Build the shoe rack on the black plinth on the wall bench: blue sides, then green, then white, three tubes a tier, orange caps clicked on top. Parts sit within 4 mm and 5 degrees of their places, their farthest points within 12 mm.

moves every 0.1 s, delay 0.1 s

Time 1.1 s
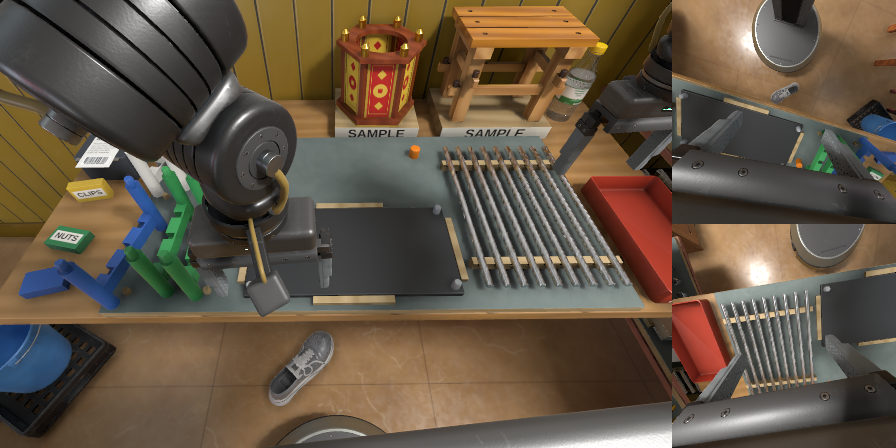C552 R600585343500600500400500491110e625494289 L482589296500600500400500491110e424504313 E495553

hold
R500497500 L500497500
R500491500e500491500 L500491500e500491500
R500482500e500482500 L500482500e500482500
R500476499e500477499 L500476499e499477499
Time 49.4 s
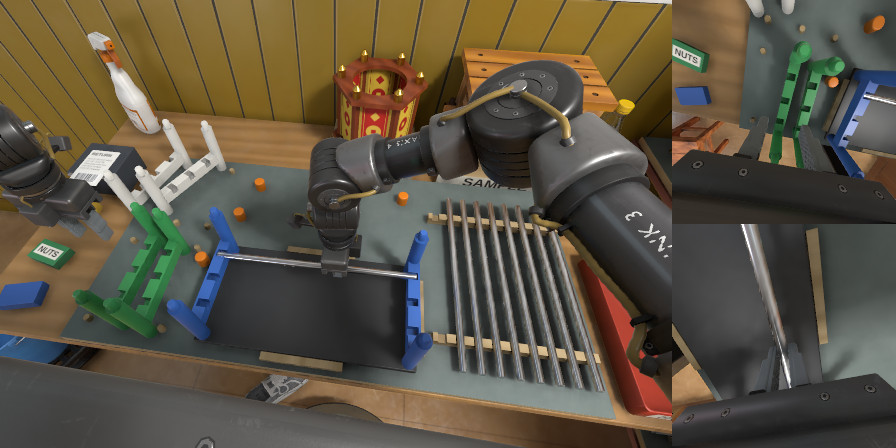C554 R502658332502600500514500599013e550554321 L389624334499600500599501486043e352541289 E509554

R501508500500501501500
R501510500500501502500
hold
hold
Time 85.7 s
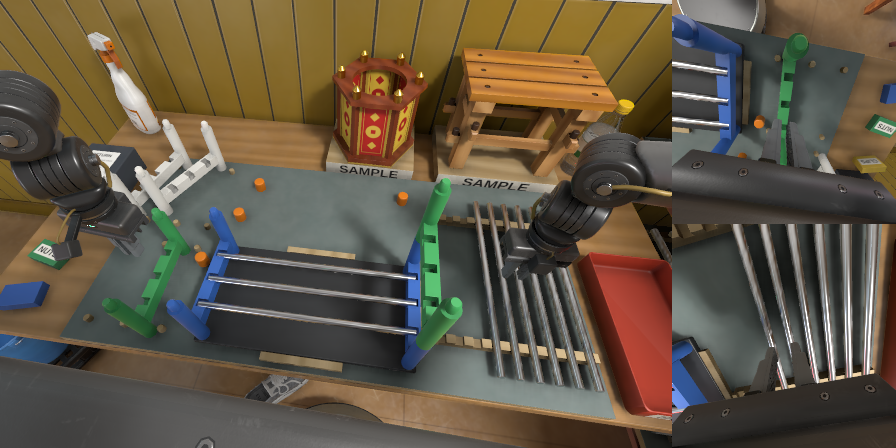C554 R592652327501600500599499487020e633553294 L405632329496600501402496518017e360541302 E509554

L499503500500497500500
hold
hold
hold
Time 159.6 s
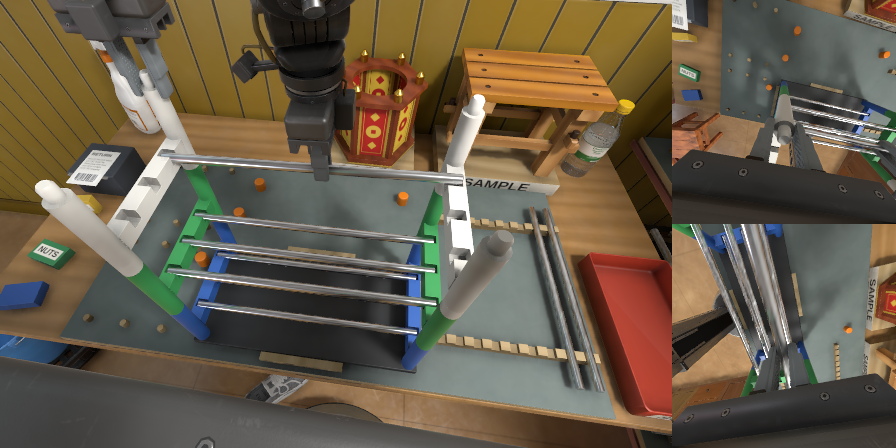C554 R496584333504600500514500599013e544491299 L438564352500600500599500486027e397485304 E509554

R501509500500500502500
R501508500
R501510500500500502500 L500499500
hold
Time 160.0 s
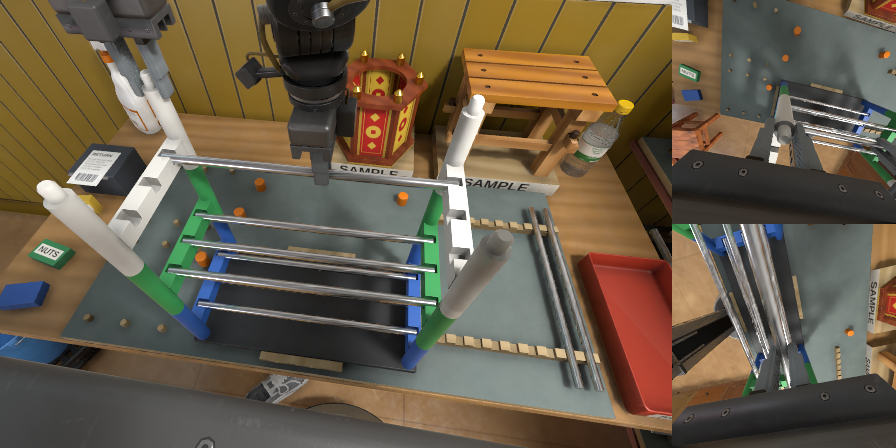C554 R496586334502600500514499599013e546492301 L438564352500600500599500486027e398485305 E509554

hold
hold
R501507500 L500499500500500500518
R501504500500500500510
R501503500500500500507
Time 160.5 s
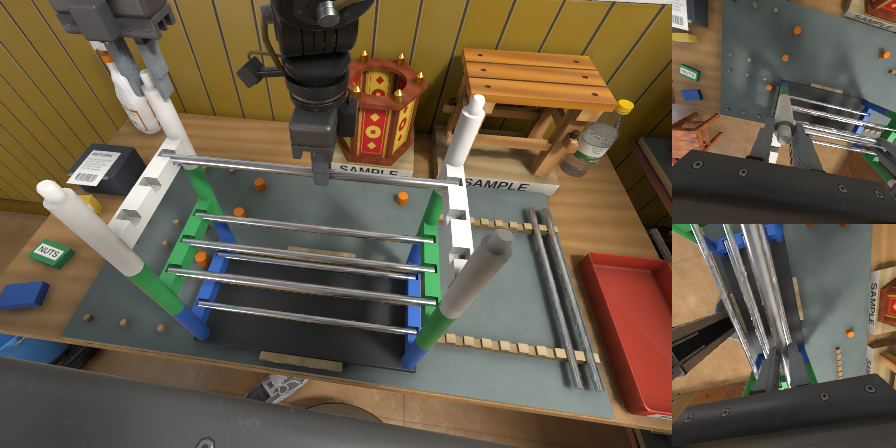C554 R496586334501600500514500599013e547492301 L438564352500600500599500486027e398485305 E509554

hold
hold
hold
hold
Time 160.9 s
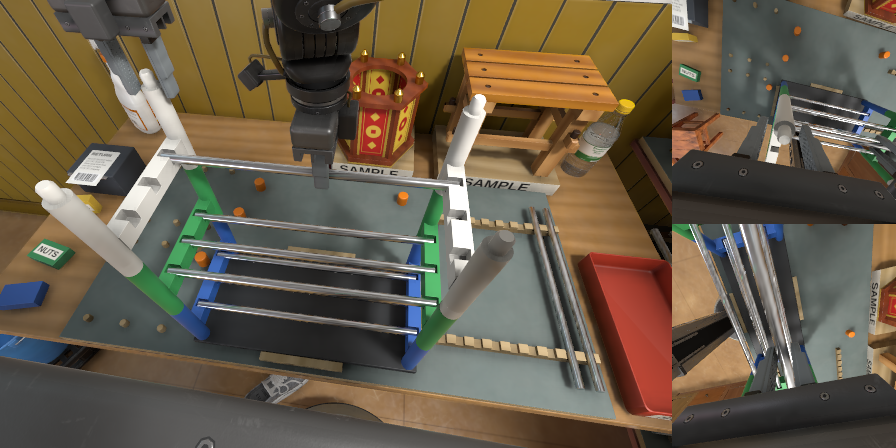C554 R496587333501600500514500599020e547493301 L438564352500600500599500486045e397485304 E509554

R500497499 L500499499
R500489500 L500492500
R500478500 L500484500
R500462499 L501477499
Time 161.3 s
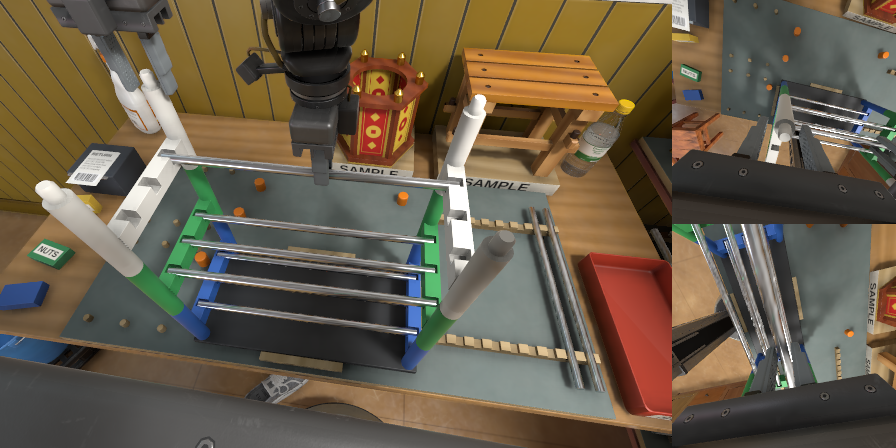C554 R496584333501600500514500599020e547492300 L438561352500600500599500486045e398484304 E509554

R500448499 L501474499
R500440499 L500473499
R501439499 L497474500500499500500
R501440499 L490477503500497500500
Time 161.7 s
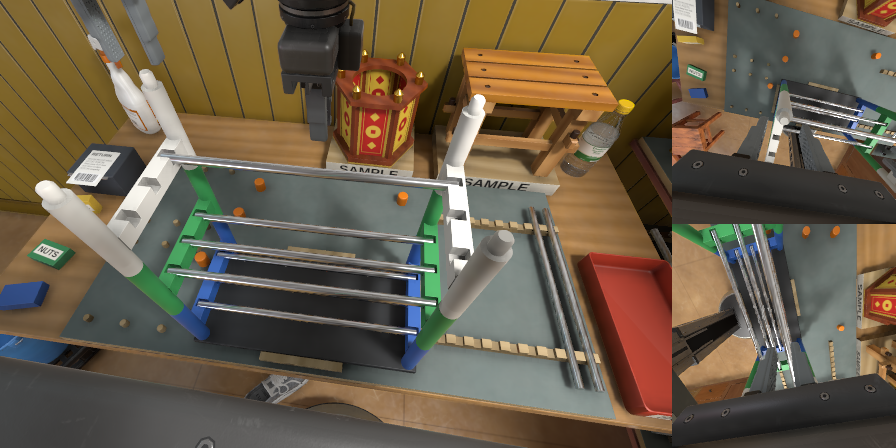C554 R496562333501600501514499599020e546482292 L438551352500600500599500486045e401480301 E509554

R503442500499501500500 L480483506500494500500e506489489
R512455499499505500500 L470503509500490500500e494498494
R525471498500509500500 L462523511500488500500
R540494498500514500500 L459538513500487500500
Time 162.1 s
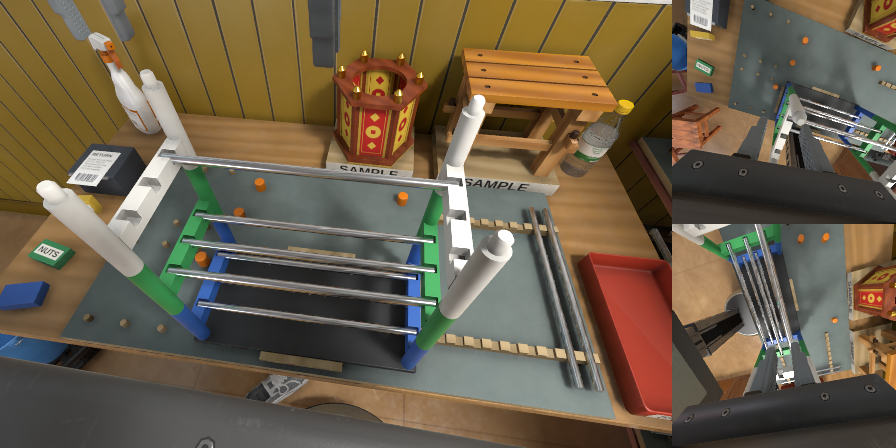C554 R500540333500600500519500598020e543474280 L428548355500600500600500497045e402477297 E509554

R552510498500519500500 L458544514500487501500
R560519497500521500500 L458546514500486501500
R562520496500521500500 L459545514500486500500
R561520494500521500500 L461546511501487500500
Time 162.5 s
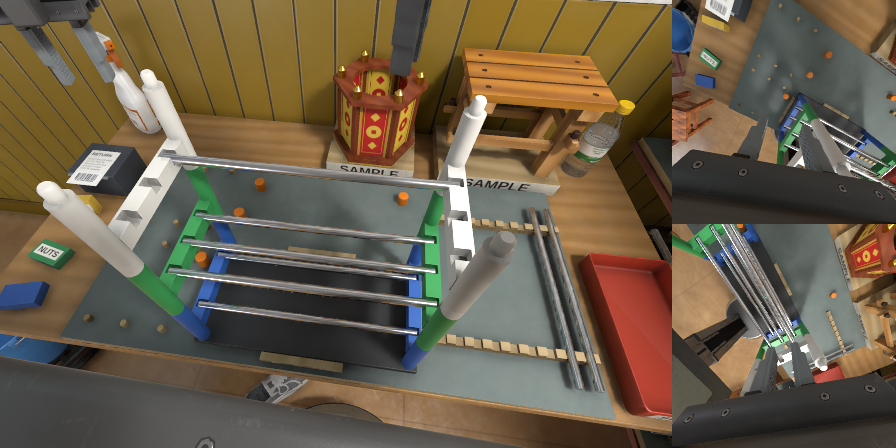C554 R521544331500600500544500590020e563471280 L411566360500600499599500517045e390487301 E509554

R558519494500521499500e552507499 L464548509501489501500
R557519494500521499500e549508495 L470553508501491501500e477540512
R557520495499521500500e548510494 L476557507500493500500e477547513
R559521496499521500500 L484559505500495500500e479548512
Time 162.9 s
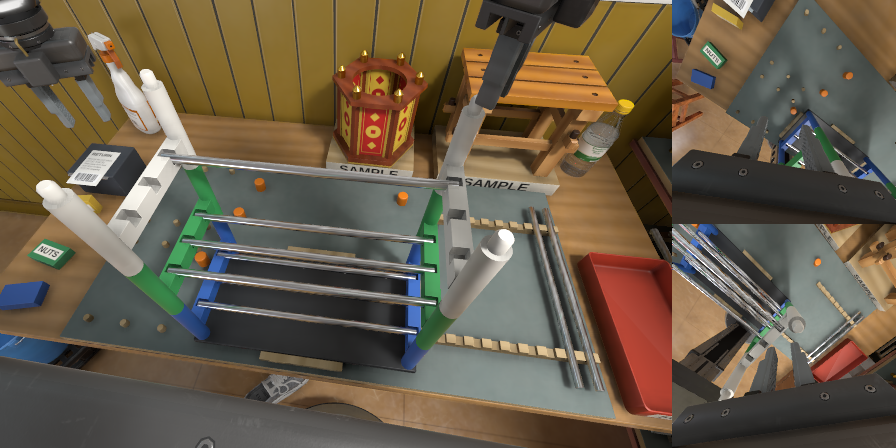C554 R546552329500600501569499572020e587474281 L397587364500600500595500532045e380502306 E509554

R559520496500520500500 L492556504500497500500e484542509
R560520495500521500500 L497544501
R560519494500521500500 L499529499
R560519494500521499500 L501514499501500500500e496512501
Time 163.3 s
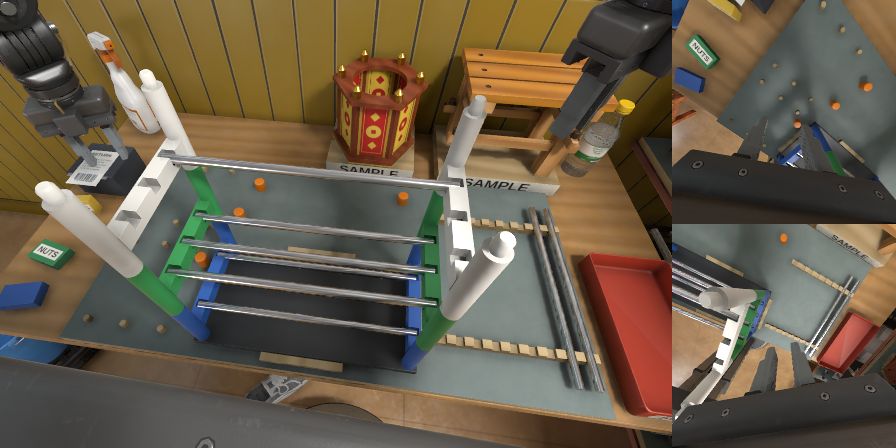C554 R571561327500600500588500548020e607480277 L393609365500600499594500535045e373519310 E509554

R559520494500521499500
R558520495500521499500
R558520496500521500500e532518484
R557524496500520500500e529519485
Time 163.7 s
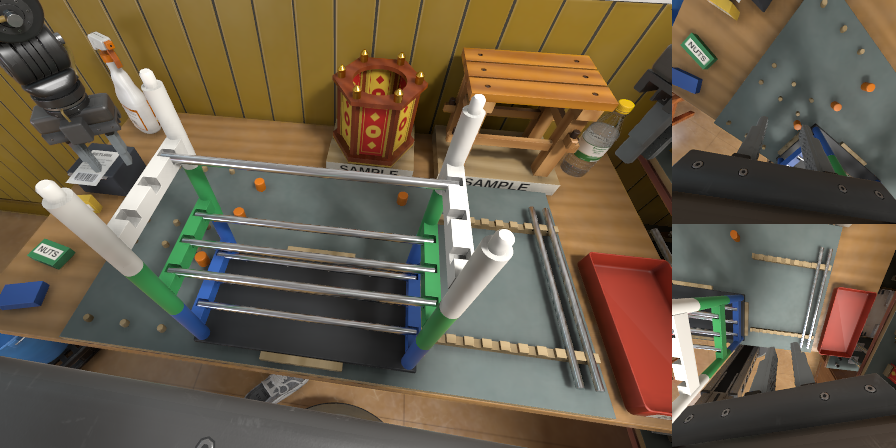C554 R595569325500600500598500519020e623488271 L393611365500600500594500535045e372522311 E509554

R553529495500519500500
R545538496500516499500
R536547497500513499500
R523554499501508499500e522538505
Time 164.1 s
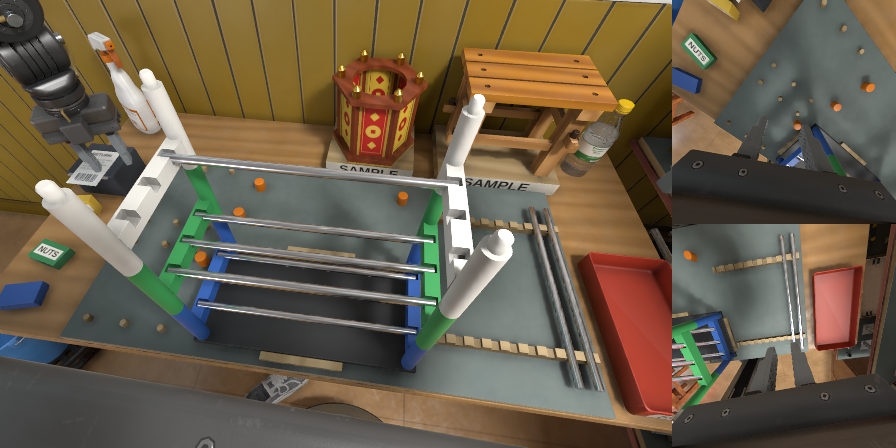C554 R616584323500600499600500493020e635498267 L393611365500600500594500535045e372522311 E509554

R513559500501505499500e521545509
R505560500e516545512
R501561500e513547512
R499561500e510548512
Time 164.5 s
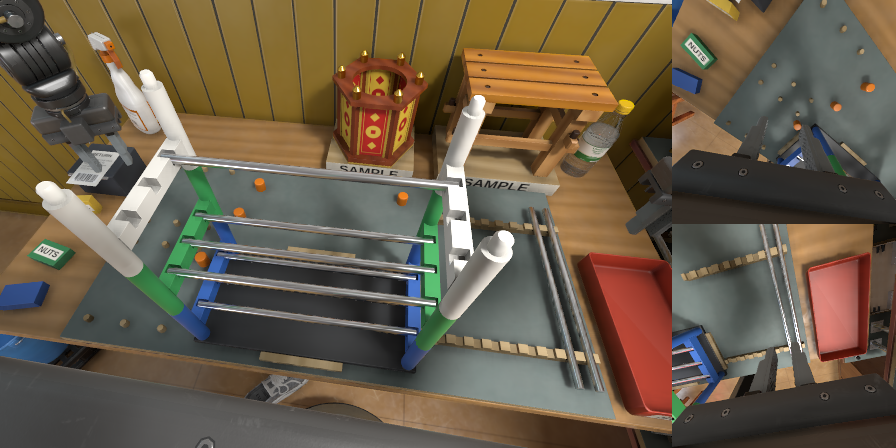C554 R622609323501600500599499486020e643516270 L393611365500600500594500535045e372522311 E509554

R500562500e507546511
R500561500e504545510
R500562500e502543509
R499560500e499539510
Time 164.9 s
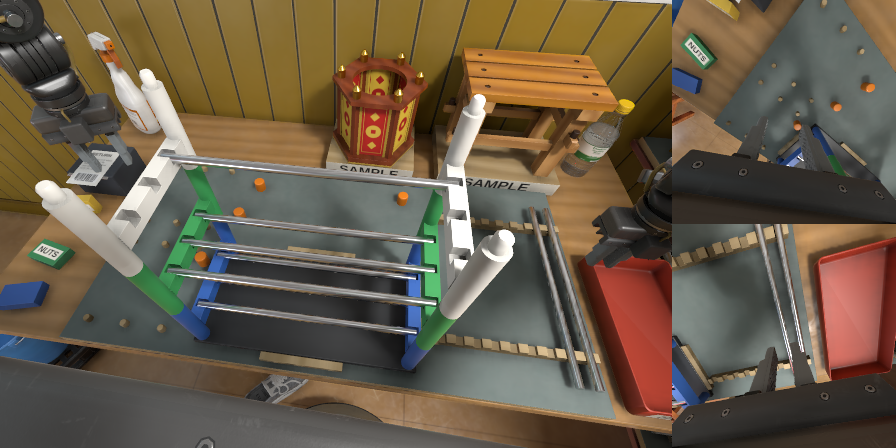C554 R622635323501600500599499486020e646535275 L393611365500600500594500535045e372522311 E509554

R499556500e498539509
R499544500e497533506
R500529500
R499513501
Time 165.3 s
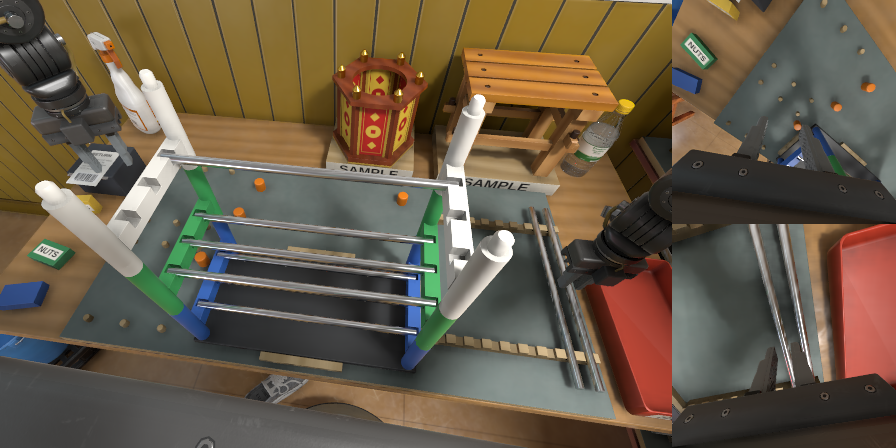C554 R621657323501600500599499486020e645551278 L393611365500600500594500535045e372522311 E509554

hold
hold
R500499500
hold
hold
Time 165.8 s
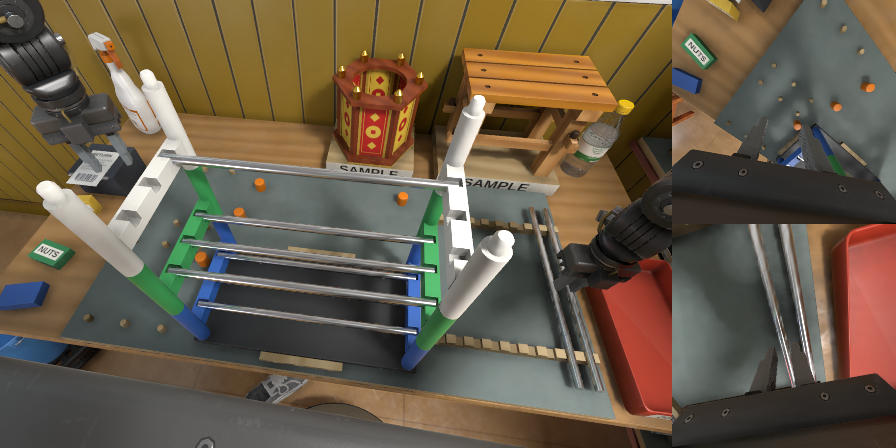C554 R621659323501600500599500486020e645554279 L393611365500600500594500535045e372522311 E509554

hold
R499500500
hold
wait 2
R500510499499500501500 L500500500
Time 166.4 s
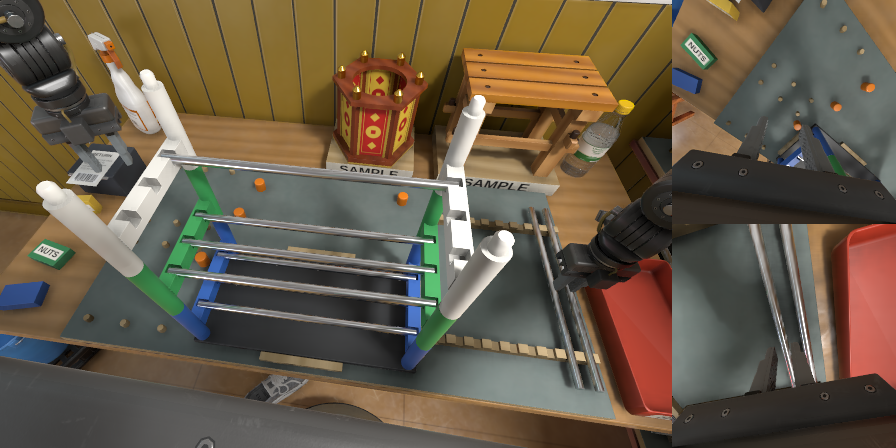C554 R621659323500600500599500486020e645554279 L393611365500600500594500535045e372522311 E509554

R500521499
R500527499
R501524500
R500515500
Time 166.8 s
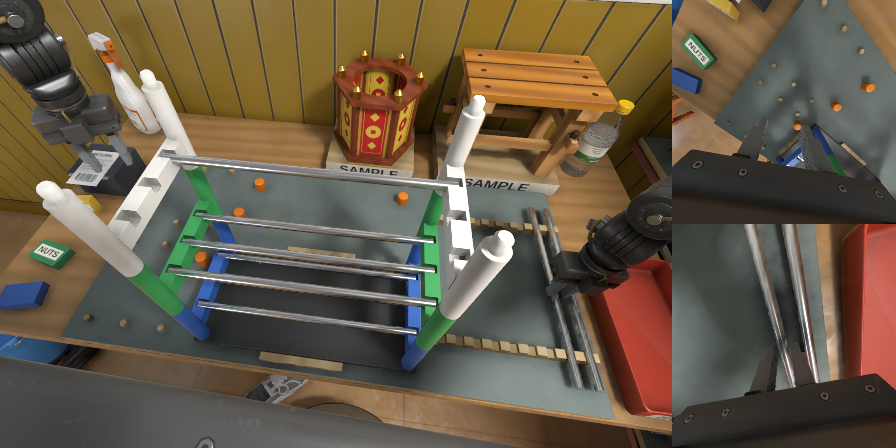C554 R621667323500600499599500486020e643558281 L393611365500600500594500535045e372522311 E509554

R500505500
hold
R500499500500500500480
hold
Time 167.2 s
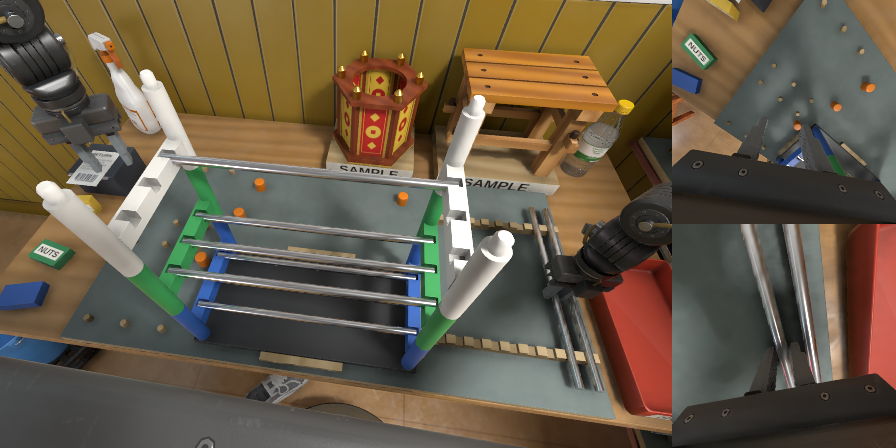C554 R621670323500600499599500486020e642561281 L393611365500600500594500535045e372522311 E509554

R500500500
hold
hold
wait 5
R501491499
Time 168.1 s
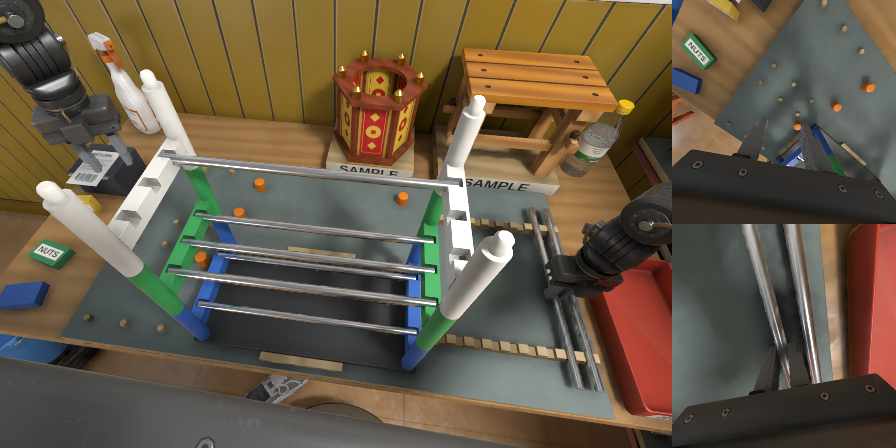C554 R621670323500600499599500486013e643561281 L393611365500600500594500535045e372522311 E509554

R501478499
R500461500
R499448500
R499441500e508466489
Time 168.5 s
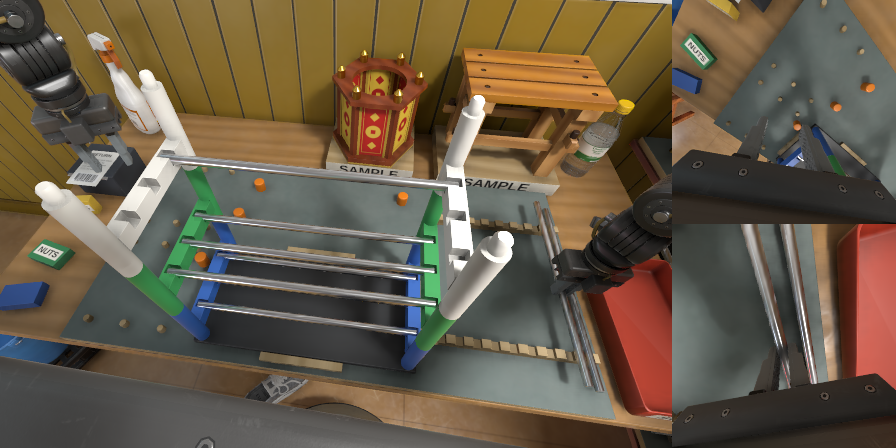C554 R621661323500600500599500486013e644555279 L393611365500600500594500535045e372522311 E509554

R500439500e507464488
R500439499e504467490
R500438500e504467488
R500437500e499461491
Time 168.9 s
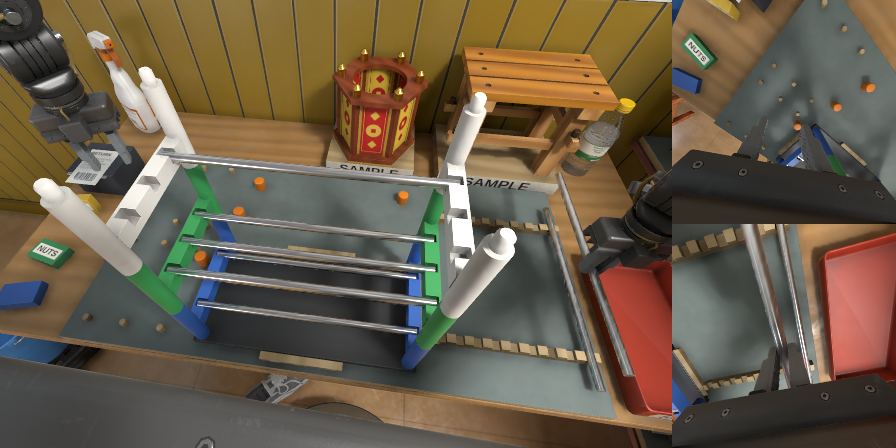C554 R621635323500600500599500486013e648541274 L393611365500600500594500535045e372522311 E509554

R500439500e495456492
R499437501e493453491
R499438500e490454491
R499438500e488455490
